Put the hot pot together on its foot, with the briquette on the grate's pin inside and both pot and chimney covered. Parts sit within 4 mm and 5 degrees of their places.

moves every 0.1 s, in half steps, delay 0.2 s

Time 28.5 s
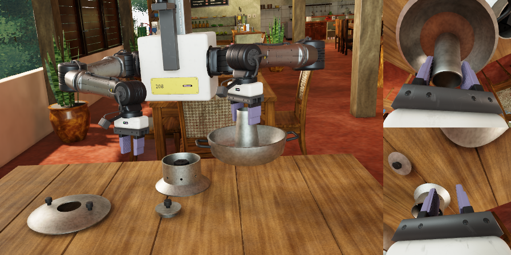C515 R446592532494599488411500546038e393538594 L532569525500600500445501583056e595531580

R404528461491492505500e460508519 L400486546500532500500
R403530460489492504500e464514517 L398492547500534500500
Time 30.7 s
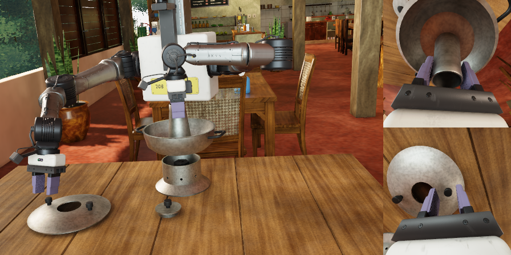C515 R388610509490595471405500532038e378551602 L485567548500600500488500599056e565527564

R502534504 L500538500
R501530502 L500534500
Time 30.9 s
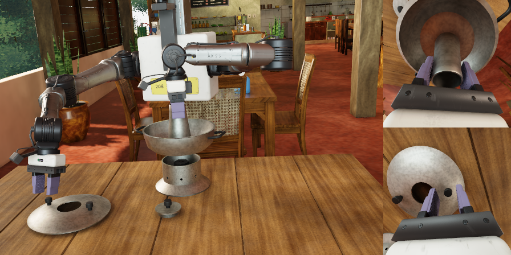C515 R388611509490595471405500532038e378552602 L485569548500600500488500599056e565528564

R502520499 L500528500
L500520500
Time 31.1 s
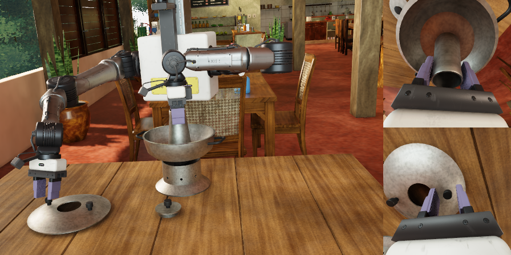C515 R388614510490595471405500532035e378552602 L485573548500600500488500599056e565530564

L500510500
hold
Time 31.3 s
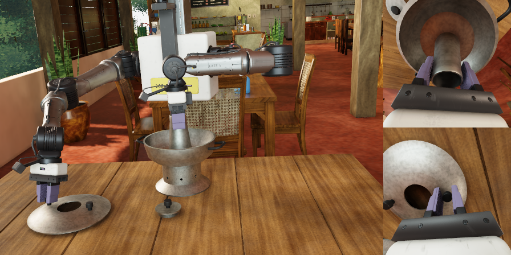C515 R388617510490595471405500532020e379554601 L485577548500600500488500599056e565532564

hold
hold
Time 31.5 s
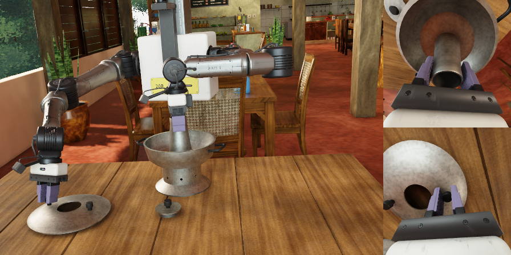C515 R388617510490595471405500532019e379554601 L485578548500600500488500599056e565533564

L500502500500500500516
hold
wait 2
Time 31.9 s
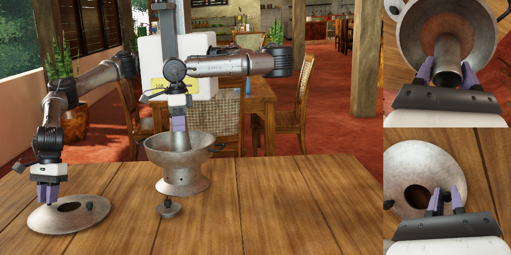C515 R388617510490595471405500532019e379554601 L485578548500600500488500599056e565533564

hold
hold
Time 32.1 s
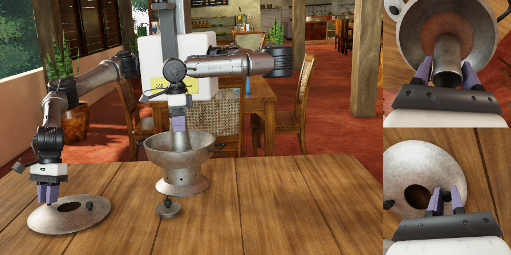C515 R388617510490595471405500532019e379554601 L485578548500600500488500599064e565533564

R500488500 L500490500
R500470500 L500472500
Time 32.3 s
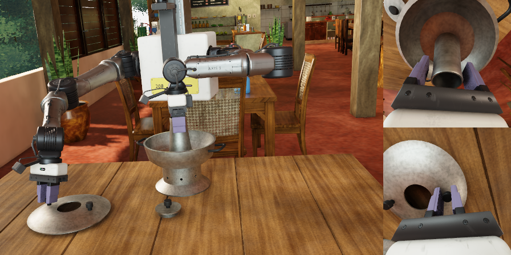C515 R388617510490595471405500532019e379554601 L485578548500600500488500599072e565533564

R506442503 L501450497500500500470
R520416507499500498500 L504430495
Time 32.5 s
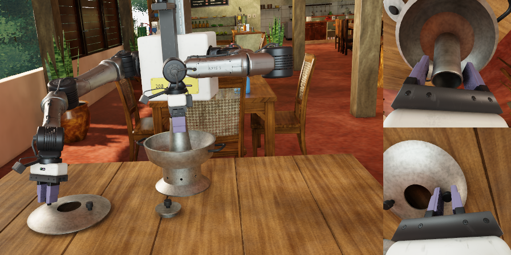C515 R388616510490595471405500532019e379554601 L485578548500600500488500599072e565533564

R532402517e474442507 L520424491
R546402525501498497500e478438510 L544428485e514482508
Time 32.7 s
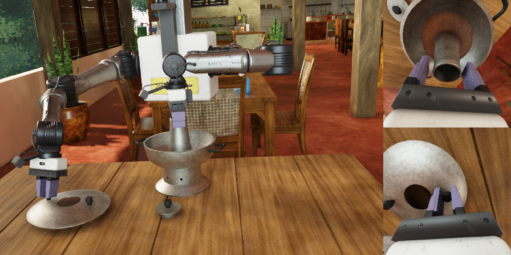C515 R389611510490595471405499532019e377551602 L485573548500600500488500599072e565530564

R556408531501496497500 L569444476e549474523
R563412532 L586464469e565478531
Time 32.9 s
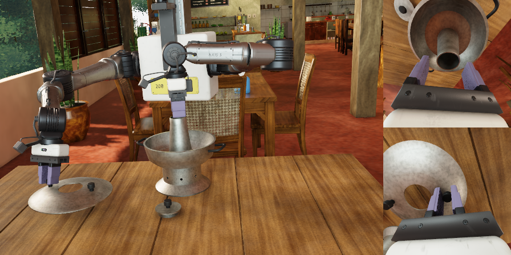C515 R392600512490595470405500532019e374545603 L487564547500600500489500599072e566527565

R567416534500498500500 L597480465e568494533
R569418535500498500500 L601496463e566510533
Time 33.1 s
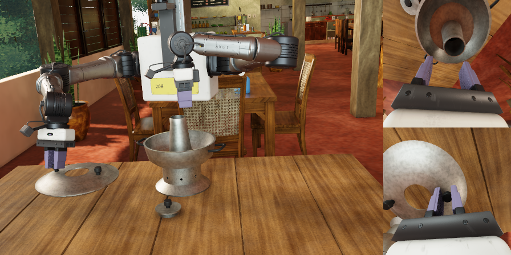C515 R398590515491595470405500531019e372538604 L494558544500600500488500599054e571525567

R570420537502496499500 L598508463e565512535
R573422538 L598518463
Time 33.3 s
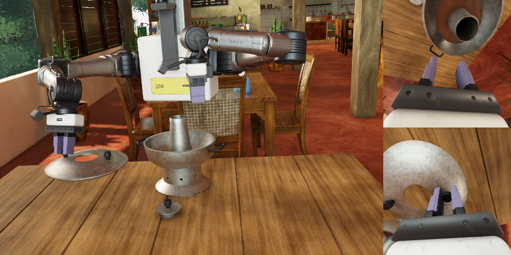C515 R405581519490595470405500530019e372533605 L504555541500600500488500599042e579524571

R576426539501498497500 L597522465
R577428538499498498500 L594524467
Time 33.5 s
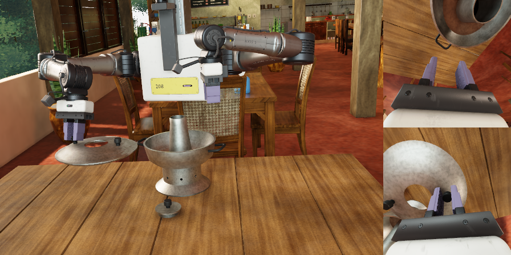C515 R412573523491595470404500529019e372528605 L515556537499600500488500599042e586525574

R580432538500496500500 L580522470
R583434539502496499500 L558518477
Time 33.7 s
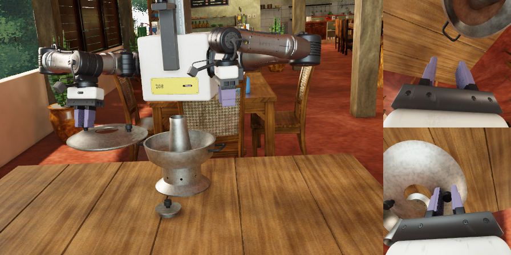C515 R420565527491595470404500528019e374523605 L525558533500600500488500599042e592528578

R584440541e536458492 L534510486
R587448543499498498500e539458492 L515504494
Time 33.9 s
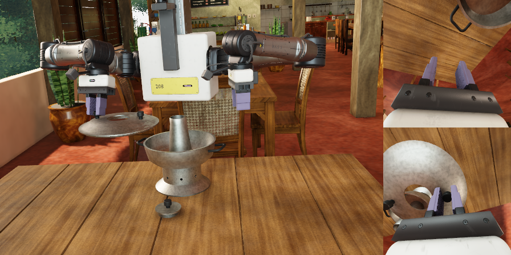C515 R429557531491595470404500527019e377519604 L535561530500600500488500599042e596530581

R591460546499496498500e544466489
R597476548e550476487
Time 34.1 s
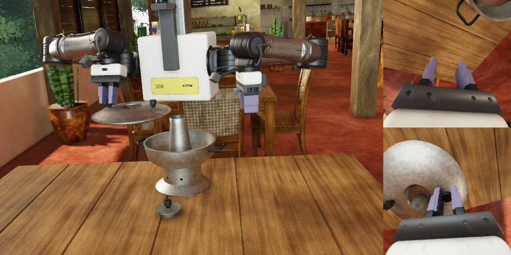C515 R438551535492595471403500526019e381515603 L539562528500600500488500599042e598530583

R593498545502498499500e549488485
R584526541e545502482
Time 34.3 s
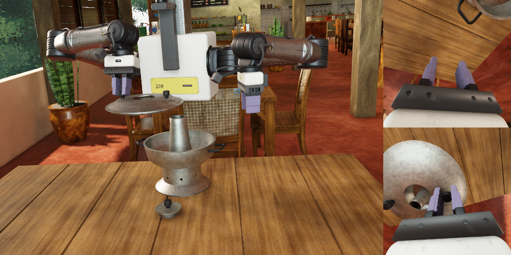C515 R447546540492595470403500525019e385511602 L539562528500600500488500599042e598531583

R564550534499498498500e532514483
R538568520499498498500
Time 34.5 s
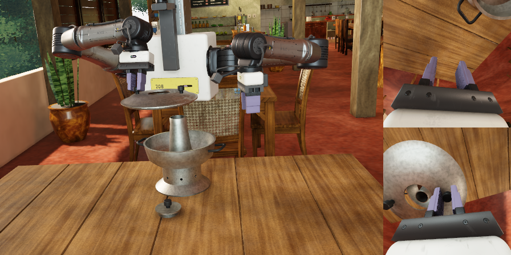C515 R458546546492595470403500524019e391509601 L539562528500600500488500599042e598531583

R515568508
R504560503
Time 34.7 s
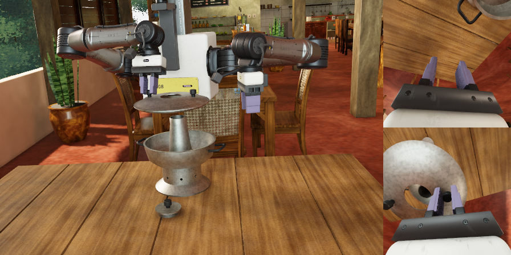C515 R465551549492595470403500524019e395510599 L539562528500600500488500599042e598531583

R501538502
R500516500
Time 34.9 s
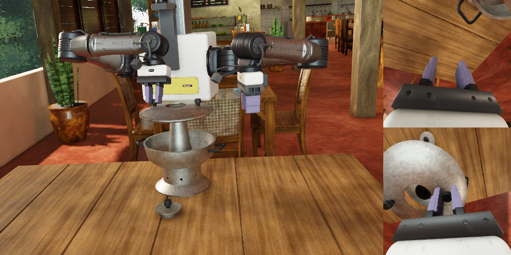C515 R467559550493595470403500523019e396514597 L539562528500600500488500599042e598531583

hold
hold
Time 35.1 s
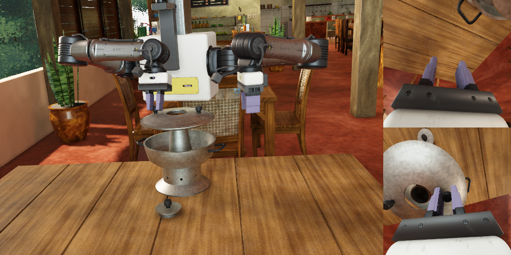C515 R467563551493595470403500523019e395517596 L539562528500600500488500599042e598531583

hold
R501510497
R501524497
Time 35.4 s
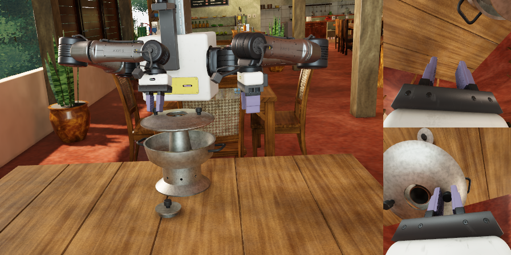C515 R467564551493595470403500523019e395517596 L539562528500600500488500599042e598531583

R502538499
R502544499
